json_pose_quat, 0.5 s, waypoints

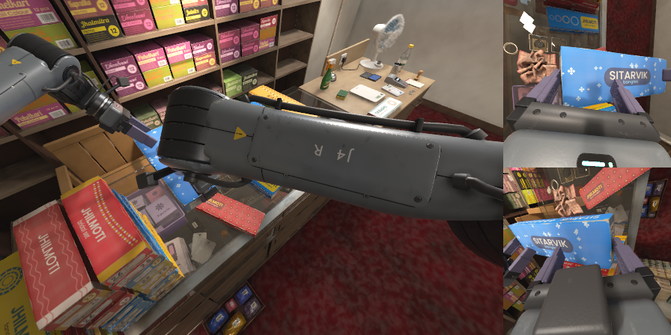R 483 199 411, 28 36 -89, -55 -70 -45, 94. L 619 397 404, 14 -58 -81, -71 -62 32, 94. Base. Camera 235 13 794, 63 11 -77, 17 -99 0
{"right": {"position": [0.483, 0.199, 0.411], "rotation": [0.220, -0.919, 0.319, -0.075], "gripper": 0.094}, "left": {"position": [0.619, 0.397, 0.404], "rotation": [0.254, 0.882, -0.353, 0.181], "gripper": 0.094}, "base": [0.000, 0.000, 0.000]}

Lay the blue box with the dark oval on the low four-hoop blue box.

{"right": {"position": [0.485, 0.202, 0.413], "rotation": [0.227, -0.917, 0.317, -0.078]}, "left": {"position": [0.618, 0.394, 0.405], "rotation": [0.260, 0.880, -0.355, 0.179]}, "base": [0.118, -0.096, -0.002]}
